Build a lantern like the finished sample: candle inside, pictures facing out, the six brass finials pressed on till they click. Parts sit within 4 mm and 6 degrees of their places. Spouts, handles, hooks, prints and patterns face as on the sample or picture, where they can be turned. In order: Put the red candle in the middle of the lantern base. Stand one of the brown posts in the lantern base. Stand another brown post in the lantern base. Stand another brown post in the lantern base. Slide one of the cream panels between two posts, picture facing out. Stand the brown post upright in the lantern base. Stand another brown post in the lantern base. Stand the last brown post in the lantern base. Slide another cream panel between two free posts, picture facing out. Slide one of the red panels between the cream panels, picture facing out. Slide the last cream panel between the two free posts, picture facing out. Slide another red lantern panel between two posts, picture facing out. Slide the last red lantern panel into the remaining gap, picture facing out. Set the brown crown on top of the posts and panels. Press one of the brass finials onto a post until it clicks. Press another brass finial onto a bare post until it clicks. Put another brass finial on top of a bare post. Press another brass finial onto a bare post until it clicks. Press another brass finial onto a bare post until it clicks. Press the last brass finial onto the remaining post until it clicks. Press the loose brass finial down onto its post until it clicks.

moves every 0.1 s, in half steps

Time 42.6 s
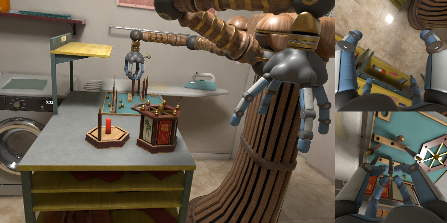C519 R450594690500600500471500404027t500476679i524500679m500524679r476500679e550526720 L572548394500600500498500600195t500610679i610500679m500390679r390500679e501482468

R502518498e496506498
R502502498500500500500
R504496498
hold
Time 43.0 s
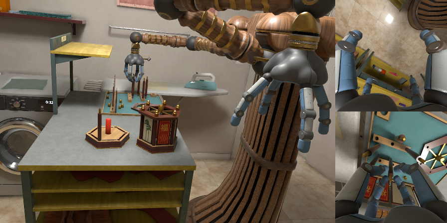C519 R450597690500600500471500404027t500476679i524500679m500524679r476500679e550527720 L572549394500600500498500600195t500610679i610500679m500390679r390500679e501481468

R502498500
hold
R502498500
R502496500
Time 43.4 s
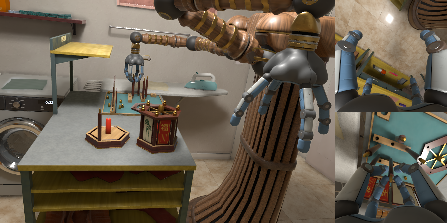C519 R450597690500600500471500404027t500476679i524500679m500524679r476500679e550527720 L572548394500600500498500600195t500610679i610500679m500390679r390500679e501481468

hold
R502498500
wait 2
Rt500505500i494500500m500495500r505500500
Rt500511500i489500500m500489500r511500500
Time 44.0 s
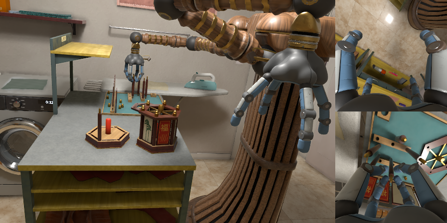C519 R450597690500600500471500404026t500477679i523500679m500523679r477500679e550527720 L572548394500600500498500600195t500610679i610500679m500390679r390500679e501481468

Rt500505497i492500496m500492496r508500496
Rt500501500i498500500m500498500r502500500
Rt500501500i497500499m500497499r502500499
Rt500511496i484500493m500484493r516500493
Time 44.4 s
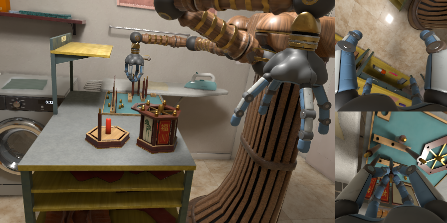C519 R450597690500600500471500404015t500482678i517500678m500517678r483500678e550527720 L572548394500600500498500600195t500610679i610500679m500390679r390500679e501481468

Rt500520488i472500482m500472482r528500482
Rt500523485i467500477m500467477r533500477
Ri468500477
Rm500469477
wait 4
R502496496
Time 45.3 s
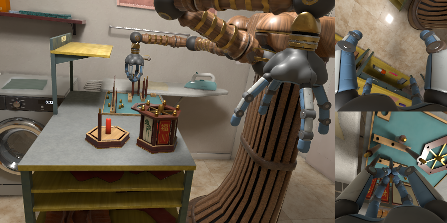C519 R450597690500600500471500404009t500486678i514500678m500514678r486500678e550527720 L572548394500600500498500600195t500610679i610500679m500390679r390500679e501481468

hold
hold
hold
R504484500
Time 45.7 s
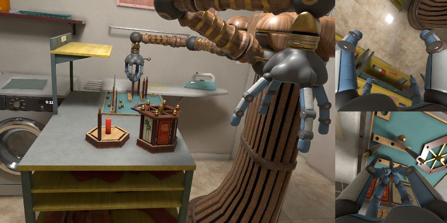C519 R450596690500600500471500404009t500486678i514500678m500514678r486500678e550527720 L572548394500600500498500600195t500610679i610500679m500390679r390500679e501481468

R504468498
R502456498
R503450494
R502448482e488472495 Le498504504
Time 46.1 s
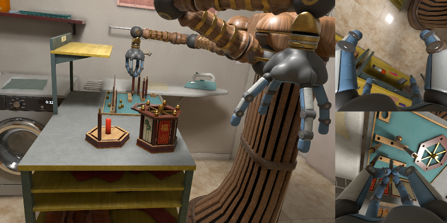C519 R450587689500600500471500404009t500486678i514500678m500514678r486500678e550523720 L572548394500600500498500600195t500610679i610500679m500390679r390500679e501481468

R503452466e485472492
R504456436e475480487
R503462412e468480483
R504474398e460484478
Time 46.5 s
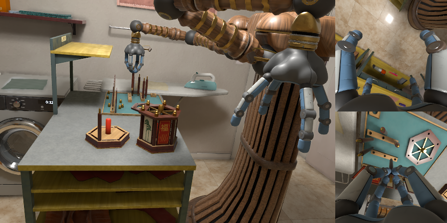C519 R450578674500600500471500404009t500486678i514500678m500514678r486500678e546517718 L572549394500600500498500600195t500610679i610500679m500390679r390500679e501481468

R505482392e452492473
R505490392e451498471
R507498392e447500466
R507504390e449502467
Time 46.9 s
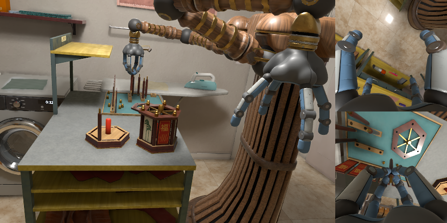C519 R452577650500600501471501404009t500486678i514500678m500514678r486500678e537516712 L572549394500600500498500600195t500610679i610500679m500390679r390500679e501482468

R505502392e444500460
R505504392e444504458
R507506392e441506452
R507504392e443504450
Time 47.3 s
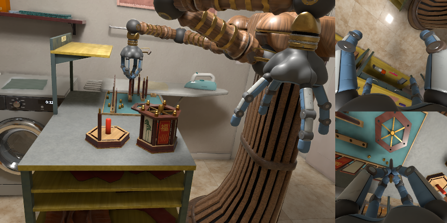C519 R452578628500600501471501404009t500486678i514500678m500514678r486500678e525516703 L572548394500600500498500600195t500610679i610500679m500390679r390500679e501481468

R507504392e441502444
R505504392e440502438
R505504392e439504431
R507504392e444506434
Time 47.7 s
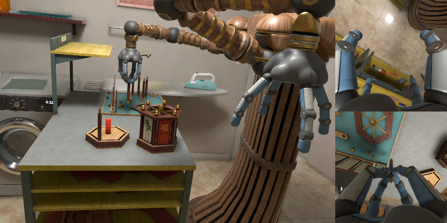C519 R453580600500600501471501404009t500486678i514500678m500514678r486500678e512515689 L572548394500600500498500600195t500610679i610500679m500390679r390500679e501482468

R507504394e445502426
R505506394e448504422
R505504394e450506419
R507504394e454504417
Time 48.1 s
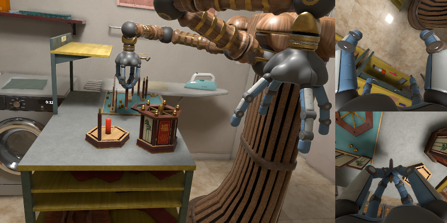C519 R454581576500600501471501404009t500486678i514500678m500514678r486500678e500515672 L572549394500600500498500600195t500610679i610500679m500390679r390500679e501481468

R507504394e458506415
R507504394e461506410
R507504396e465508408
R507504396e470508404
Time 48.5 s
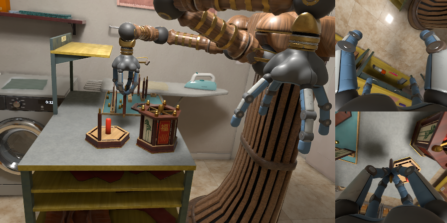C519 R455582552501600501471501404009t500486678i514500678m500514678r486500678e492516652 L572549394500600500498500600195t500610679i610500679m500390679r390500679e501481467

R505504394e474502399
R505504394e480504401
R507502394e484508400
R507504396e489504394
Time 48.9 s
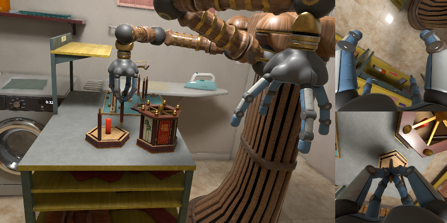C519 R456583530501600501471501404009t500486678i514500678m500514678r486500678e487516630 L572549394500600500498500600195t500610679i610500679m500390679r390500679e501481468

R506506398e494508397
R505504408e499510407
R504508424e502508418
R503516454e503512450
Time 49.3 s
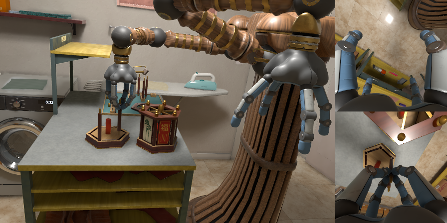C519 R457586508501600501471501404009t500486678i514500678m500514678r486500678e487517609 L572549394500600500498500600195t500610679i610500679m500390679r390500679e501481468

R502520482e501514474
R502514498
hold
hold
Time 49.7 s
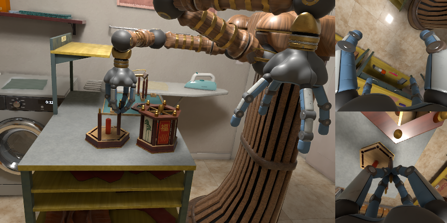C519 R457589506500600500471500404009t500486678i514500678m500514678r486500678e487519607 L572549394500600500498500600195t500610679i610500679m500390679r390500679e501481468

hold
hold
hold
R502498504
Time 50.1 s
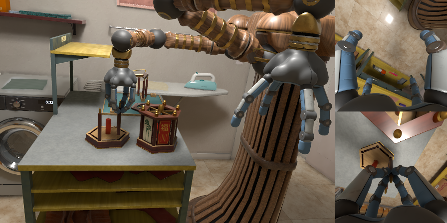C519 R457589506500600500471500404009t500486678i514500678m500514678r486500678e487519607 L572549394500600500498500600195t500610679i610500679m500390679r390500679e501481468

R501498506
hold
hold
hold
R504504502502500498500
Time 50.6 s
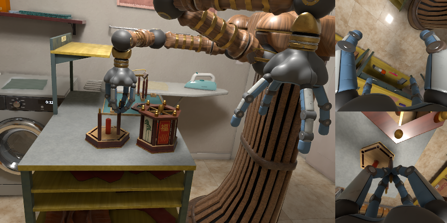C519 R457589507500600500471500404009t500486678i514500678m500514678r486500678e487519607 L572549394500600500498500600195t500610679i610500679m500390679r390500679e501481468

R504510502504500496500
R502514502
R502516502
R504518504
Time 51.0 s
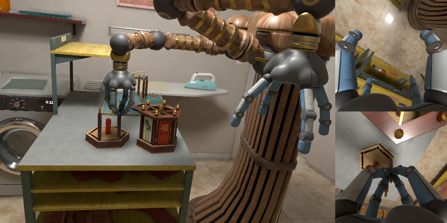C519 R457591507502600502471503404009t500486678i514500678m500514678r486500678e487521605 L572549394500600500498500600195t500610679i610500679m500390679r390500679e501481468

R504518504
R502522504
R502526504
R504526504
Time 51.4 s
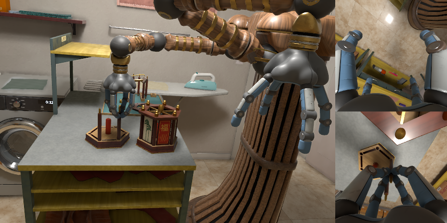C519 R457595507502600502471502404009t500486678i514500678m500514677r486500678e487523605 L573549394500600500498500600195t500610679i610500679m500390679r390500679e501481468

R504522504
Rm500470478
hold
R502518502
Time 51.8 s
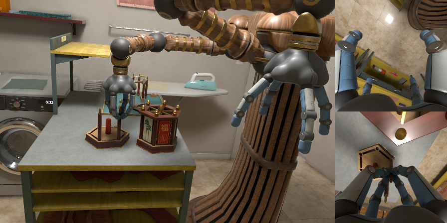C519 R457596507501600502471502404008t500486678i514500678m500514677r486500677e487524606 L573549394500600500498500600195t500610679i610500679m500390679r390500679e501481468

hold
R502516504t500517490i476500484m500476484r524500484
R502508504t500506497i491500495m500491495r509500495e500498496 Le500504502
R502498504t500499500i501500500m500501500r499500500
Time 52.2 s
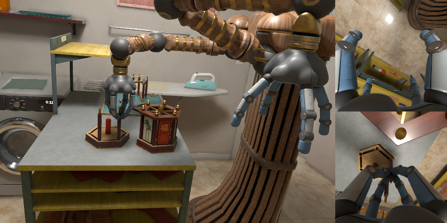C519 R457596507501600502471502404009t500485678i515500678m500514678r486500678e487523605 L573549394500600500498500600195t500610679i610500679m500390679r390500679e501481468

R504498502t500499500i501500500m500501500r499500500
Rt500498500i501500500m500501500r499500500
Rt500498499i502500499m500502499r498500499
R504496502t500495500i506500500m500506500r494500500
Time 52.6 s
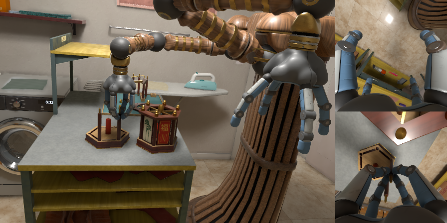C519 R457596507502600502471503404014t500482678i517500678m500517678r483500678e487523606 L572549394500600500498500600195t500610679i610500679m500390679r390500679e501481468

R502482502t500494500i507500500m500508500r493500500
R502466502m500506501r494500501
R502444502t500498501i503500501m500503501r497500501
R504430504e501464490
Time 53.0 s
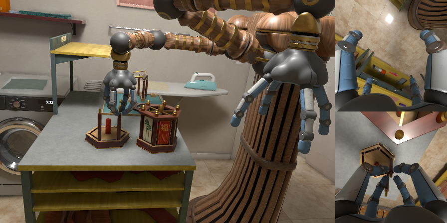C519 R457589507502600502471502404027t500477678i523500678m500523678r477500678e487519606 L572549394500600500498500600195t500610679i610500679m500390679r390500679e501481468

R503436506e502464496
R505456515500502500500
R505470535500504500500
R506476559500506500500
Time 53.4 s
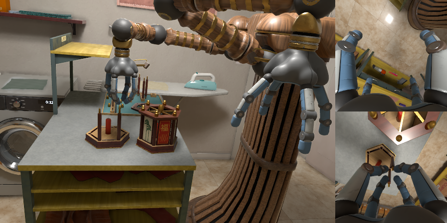C519 R457578511501600502469502405027t500477679i524500679m500524679r476500679e487513610 L572549394500600500498500600195t500610679i610500679m500390679r390500679e501481468

R509484585500506500500e498492578
R512490604500508500500e501496593
R511494612500508498500e506502599
R513498612500508498500e510504596
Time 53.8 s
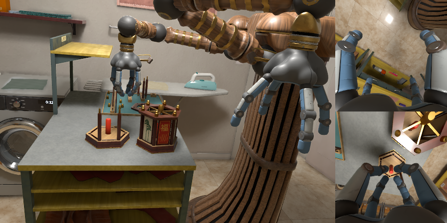C519 R459575532501600501464502407027t500477679i524500679m500524679r476500679e488512631 L572549394500600500498500600195t500610679i610500679m500390679r390500679e501481468

R513500610500510498500e516504596
R513502608500510498500e521506593
R511502610500508498500e527508595
R511502610502508500500e531506592
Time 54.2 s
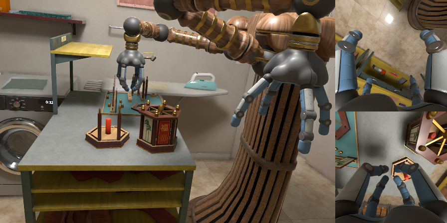C519 R461576556501600501458501409027t500477679i524500679m500524679r476500679e493512655 L572549394500600500498500600195t500610679i610500679m500390679r390500679e501481468

R513504610502508500500e535506588
R513504610500508498500e541506589
R511502610500508498500e547506589
R511502610500510500500e552506586
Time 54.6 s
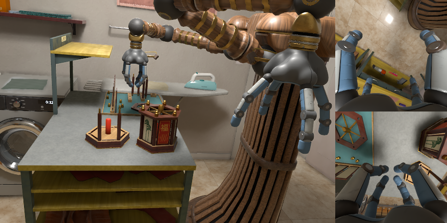C519 R463577580501600501452501412027t500477679i524500679m500524679r476500679e503513676 L572549394500600500498500600195t500610679i610500679m500390679r390500679e501481468

R511502610502510500500e552506578
R511500610502508498500e557508576
R513502608500508498500e559508570
R513502608500508500500e564504567
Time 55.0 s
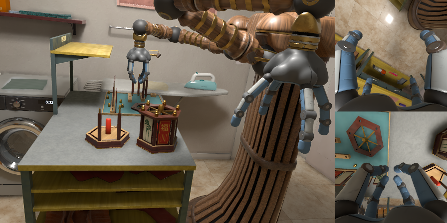C519 R465577605501600501446501416027t500477679i524500679m500524679r476500679e516515695 L572549394500600500498500600195t500610679i610500679m500390679r390500679e501481467

R511502608500508500500e566504563
R511500608500508500500
R511500608502508500500
R511502608502510500500e567506549
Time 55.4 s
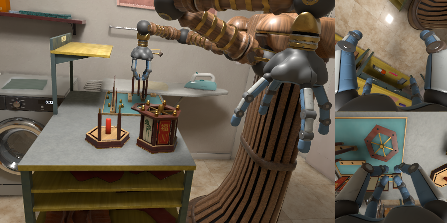C519 R467578629500600500441500419027t500477679i524500679m500524679r476500679e533517709 L572549394500600500498500600195t500610679i610500679m500390679r390500679e501482468

R511502608502510500500e568506545
R513502608500508500500e566506539
R513504606500508500500e565508535
R511502606502508500500e563502531
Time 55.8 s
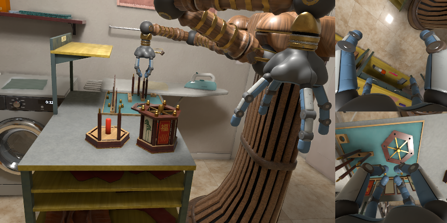C519 R470579653500600500435500424027t500477679i524500679m500524679r476500679e550518720 L572549394500600500498500600195t500610679i610500679m500390679r390500679e501481468

R511502606502508500500e560504526
R511500606502510500500e554508522
R511500606500510500500e554502520
R512502604500508500500e547500515
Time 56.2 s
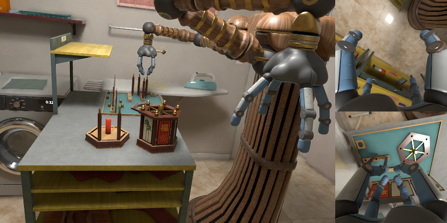C519 R472579677501600499430500428027t500477679i524500679m500524679r476500679e564519725 L572549394500600500498500600195t500610679i610500679m500390679r390500679e501481468

R511500594502508502500e541504512
R510500577502506502500e527504507
R507508551502504500500e514502503
R504516524
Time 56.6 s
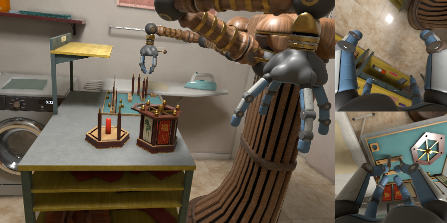C519 R473581695500600499427500432027t500477679i524500679m500524679r476500679e572520728 L573549395500600500498500600195t500610679i610500679m500390679r390500679e501482468

R501508506
R502504498
hold
hold
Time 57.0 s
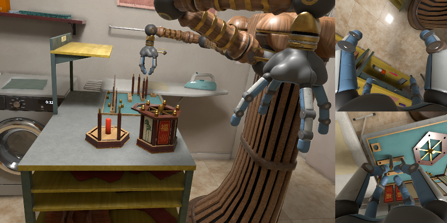C519 R473582696500600500427500432027t500477679i524500679m500524679r476500679e572521728 L572548394500600500498500600195t500610679i610500679m500390679r390500679e501481468

hold
hold
R502498496
R503498494
hold
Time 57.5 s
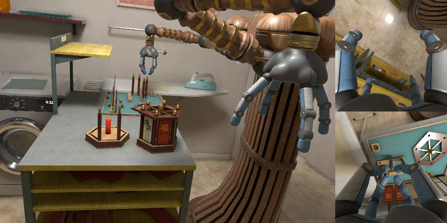C519 R473582696500600500427500432027t500477679i524500679m500524679r476500679e572521728 L572548394500600500498500600195t500610679i610500679m500390679r390500679e501481468

hold
hold
R500512500
R500530500
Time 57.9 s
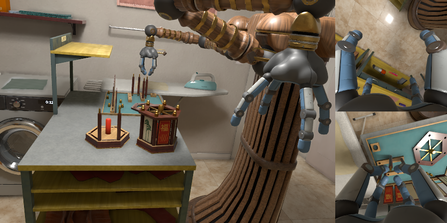C519 R473584696500600500427500432027t500477679i524500679m500524679r476500679e572522728 L572548394500600500498500600195t500610679i610500679m500390679r390500679e501481468

R502544498
R502550498
R502546498e496526498
R502536498e496518498
